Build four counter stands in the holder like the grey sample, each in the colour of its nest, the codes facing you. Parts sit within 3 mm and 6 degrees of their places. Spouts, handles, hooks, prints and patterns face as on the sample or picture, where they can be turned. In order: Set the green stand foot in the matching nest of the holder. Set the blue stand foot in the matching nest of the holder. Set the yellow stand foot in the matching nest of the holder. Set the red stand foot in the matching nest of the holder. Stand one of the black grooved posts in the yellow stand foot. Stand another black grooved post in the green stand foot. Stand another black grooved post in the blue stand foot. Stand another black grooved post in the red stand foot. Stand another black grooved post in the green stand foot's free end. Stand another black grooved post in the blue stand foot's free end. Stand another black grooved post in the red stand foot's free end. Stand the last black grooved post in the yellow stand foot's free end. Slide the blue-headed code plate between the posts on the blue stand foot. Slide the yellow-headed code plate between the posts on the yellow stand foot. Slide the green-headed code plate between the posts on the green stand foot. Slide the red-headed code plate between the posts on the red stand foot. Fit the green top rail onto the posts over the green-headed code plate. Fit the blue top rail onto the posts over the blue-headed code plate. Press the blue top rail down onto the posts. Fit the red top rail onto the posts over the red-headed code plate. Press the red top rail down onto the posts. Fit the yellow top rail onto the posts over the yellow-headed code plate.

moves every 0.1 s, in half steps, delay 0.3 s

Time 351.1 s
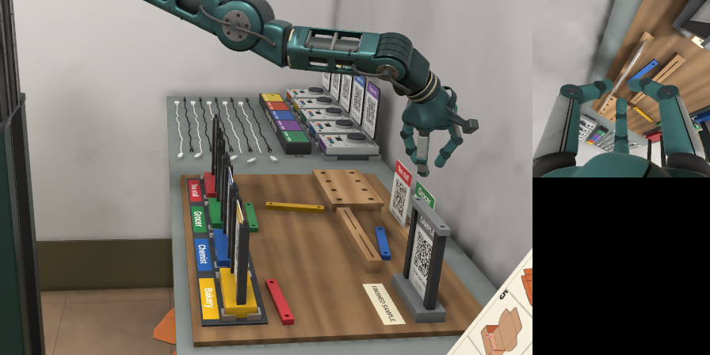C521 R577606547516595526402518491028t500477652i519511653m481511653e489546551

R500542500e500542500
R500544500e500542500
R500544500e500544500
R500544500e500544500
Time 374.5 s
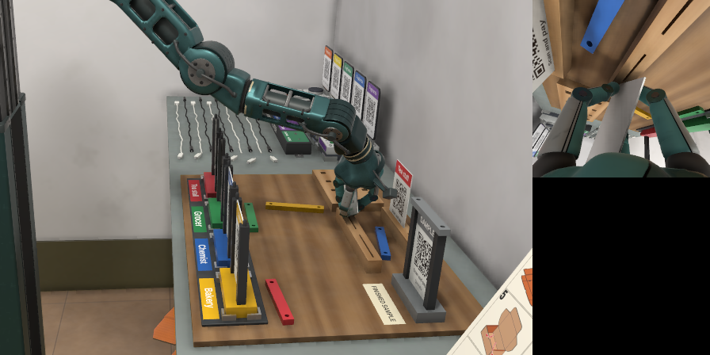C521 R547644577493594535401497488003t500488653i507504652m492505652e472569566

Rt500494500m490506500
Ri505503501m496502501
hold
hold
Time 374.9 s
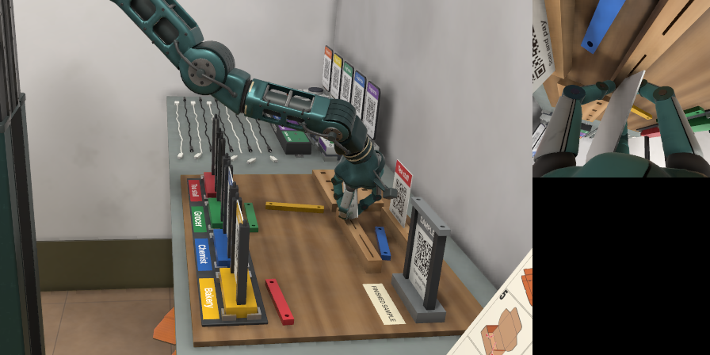C521 R547644577493594535401497488022t500480652i515509651m484509651e472569566

Ri502501502
hold
hold
R500500500i503502502
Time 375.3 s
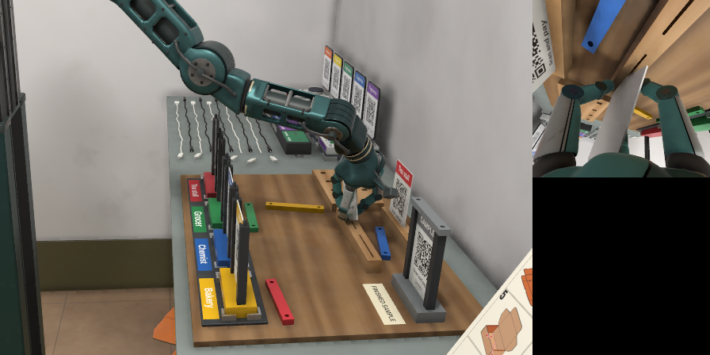C521 R548643577493594535401497488025t500479652i517510651m482511652e472569566

R500498500t500498500i506504501m498501500
R500496500i507504501
R498494499t500494501i510506501m495503501
R499490497t500494500i510506500m495503500
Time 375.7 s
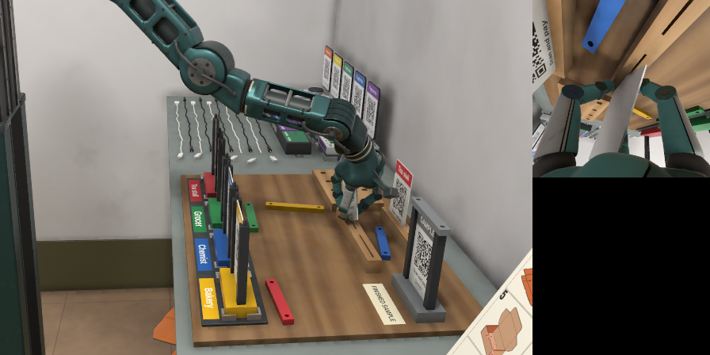C521 R548643577493594534401497488025t500479652i517510652m482511652e472569566

R500486496i504502500
R501484494t500498500i499500499
R501482494
R501482494
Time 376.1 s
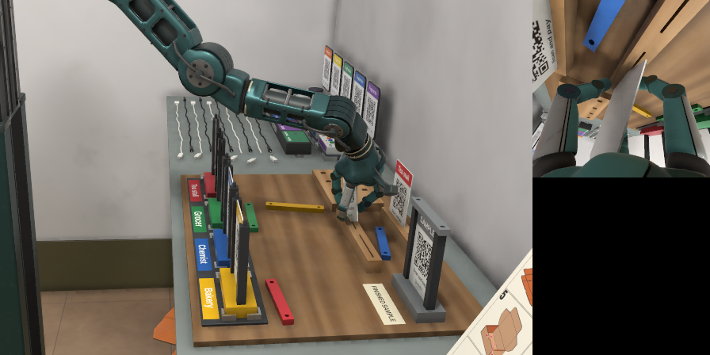C521 R547641576493594535401497488040t500473652i527516653m477513652e471570566

R501480494i498499500
R502478492
R502478492
R502478492
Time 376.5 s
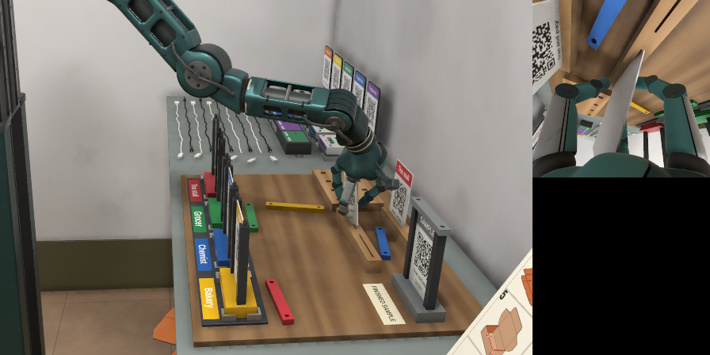C521 R548638575493594534401497488041t500472652i525515652m476514652e471570566

R501480494
R502484497
R501490498
hold
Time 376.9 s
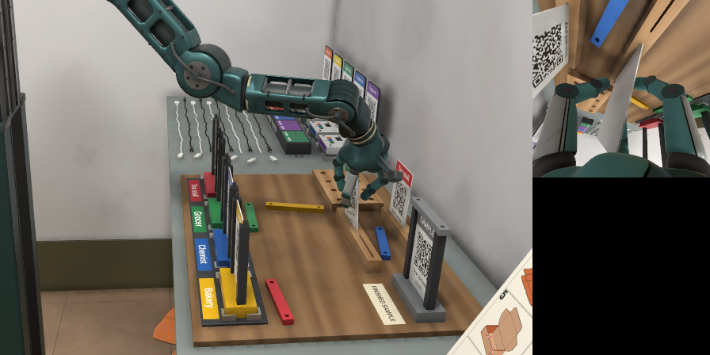C521 R548633573493594534401497488040t500472652i524514652m476514652e471571565

hold
hold
R501488498
R501474494
R502458492
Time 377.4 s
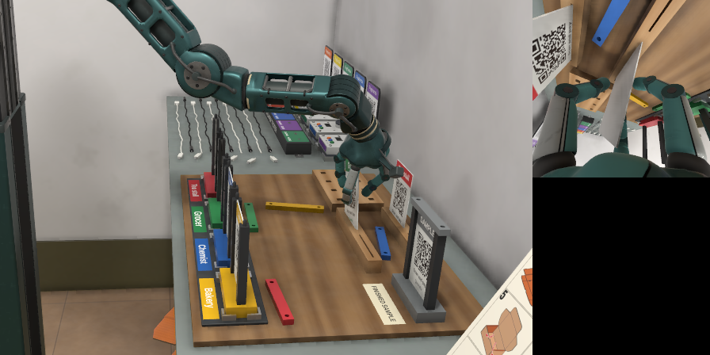C521 R548631573493594534401497488040t500472652i524514652m476514652e471570565

R501448491
R502440489
R503436488
R503440490
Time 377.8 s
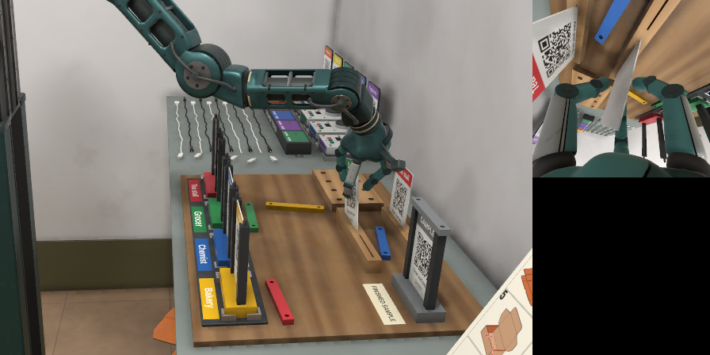C521 R548626572493594535401497488040t500472652i524514652m476514652e471570564

R502450492500500500500
R491468495500502488500t500504499i495497499m504498499
R479484500499506474500t500501500i499500500m501500500
R469490501498508460500t500503499i496498499m504498499
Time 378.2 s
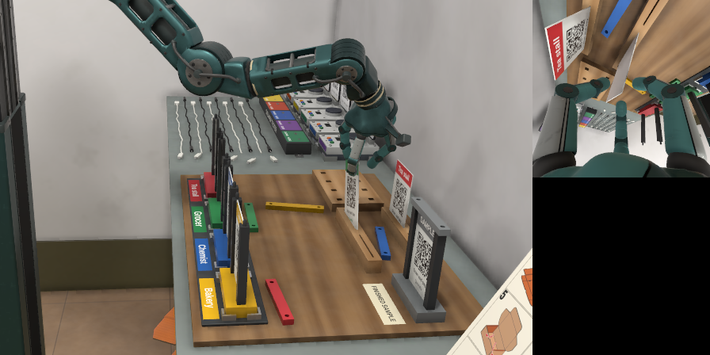C521 R549613569493594534401497488040t500472652i524514652m476514652e472569563

R461486500497508452500t500499501i502501501m499501501
R439476502494506462500t500499500i502501500
R420466503491504476500
R405464501484502488500
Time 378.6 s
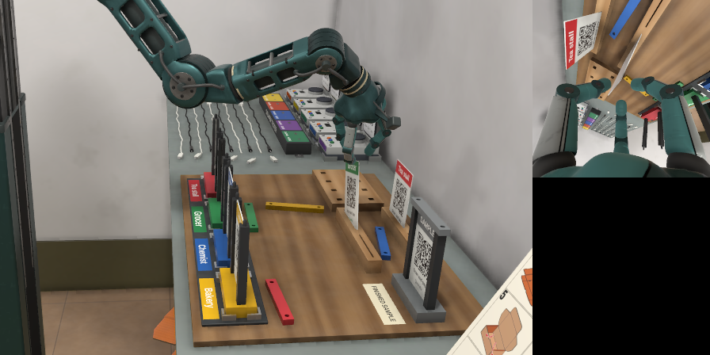C521 R546608569511594533401515492035t500474652i522513652m478513652e462578564

R394468499478502494500
R386478501475502499500
R380488500474502506500
R379502498472500516500
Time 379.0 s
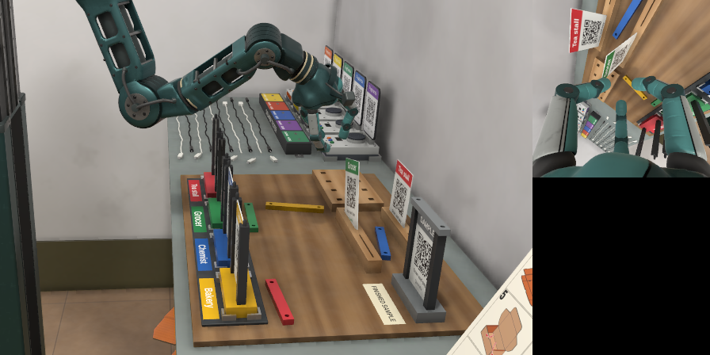C521 R530601569532591525407535493038t500473652i523514652m477513653e441588569

R385520496476500525500
R393542494485500530500
R403560493492500534500
R427584495498500531500
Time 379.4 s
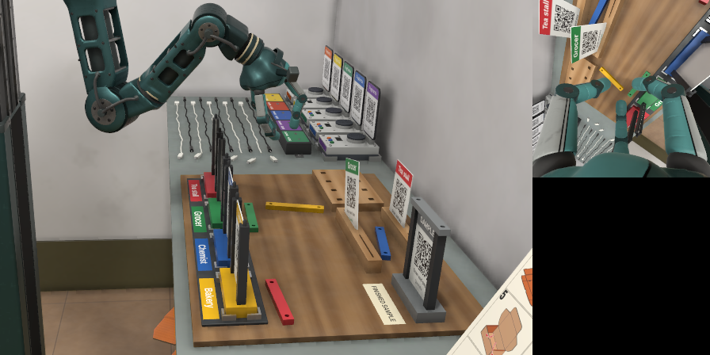C521 R505598568530595506405530488038t500473652i524514652m477513653e424593574

R454600499502500524500
R481602501501500514500
R499592502499500509500
R508568502
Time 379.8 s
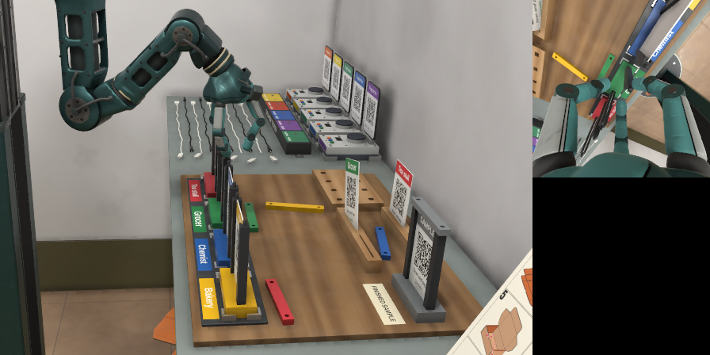C521 R484610567508600499401508487038t500473652i524514652m477513653e410593578

R509544501
R504522500
hold
hold
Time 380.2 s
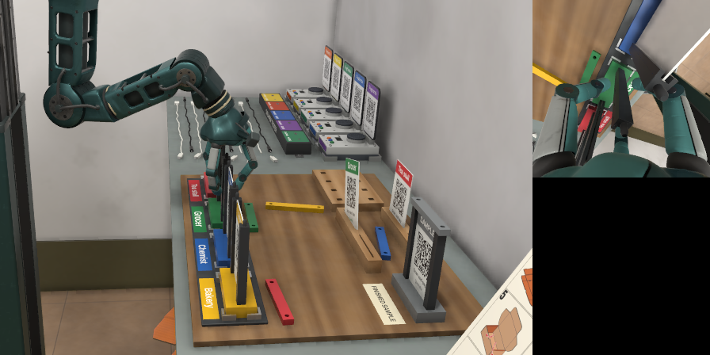C521 R482630567500600500401500487038t500473652i524514652m477514653e403593579

hold
R500502500502498501500t500502500i498499500m503498499
R500504500t500504500i496498500m505497499
R500506500m505497500
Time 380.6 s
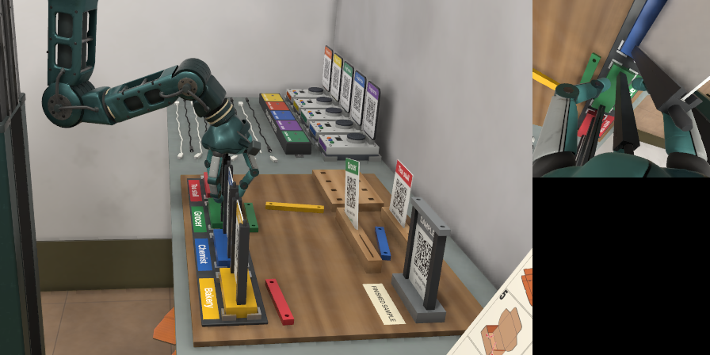C521 R482633567500600499401500487038t500473652i524514652m477514653e403593579

R500504500501500498500t500504500i496498500
Rt500504500i496498500m503498500
Rt500504500i496498500m503498500
Rt500501500i499499500
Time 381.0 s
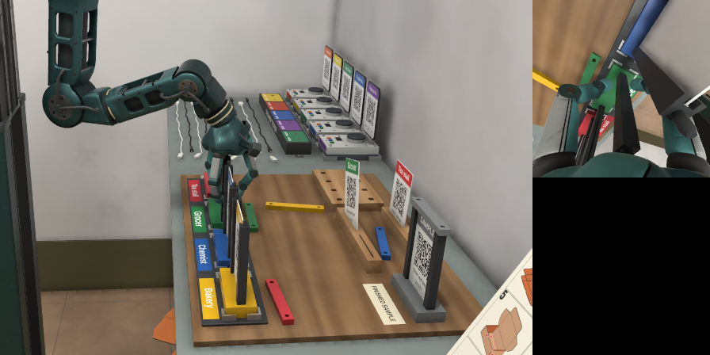C521 R482633567500600500401500486031t500476652i521512652m480511652e403593579

Rt500504498i494496497m507496497
Rt500509496i487493493m513492493
Rt500514493i481489489m518489489
Rt500509496i487492493m513493493
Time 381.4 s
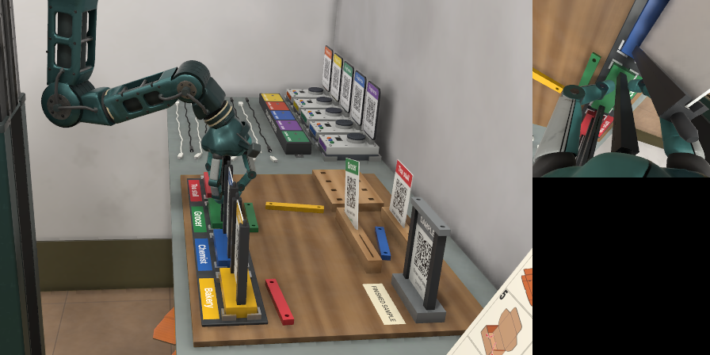C521 R482634567500600501401500486023t500480652i518510652m484509652e403593580

R500500500t500505498i490494495m509495495
hold
Rt500506497i489494494m510495494
hold
Ri488493494m510494494
R500502500t500507497i487493493m511494494
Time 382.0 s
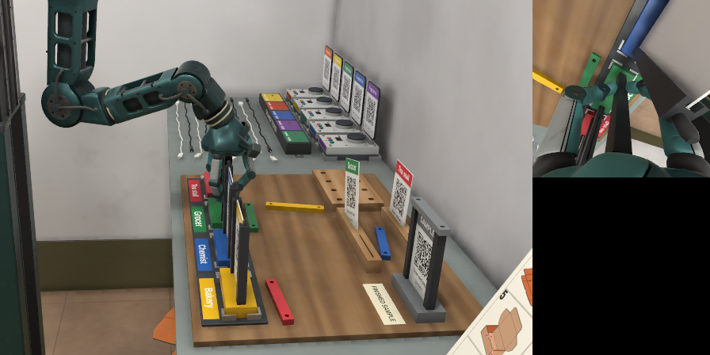C521 R482634567500600501401500486014t500485650i514508651m488507650e403593580

R500508500
R500512500m512494493
R500514500499500502500t500508496i485492492m514492492
R500518500t500509495i484491491m515492491
R500524500501500503500m515492491
R499526502
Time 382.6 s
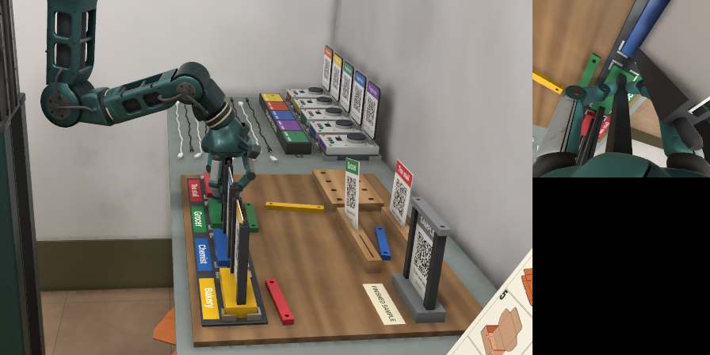C521 R482634567501600500401501486013t500485650i514508650m489507650e402593580

R497530501501500505500
R497534501
hold
hold
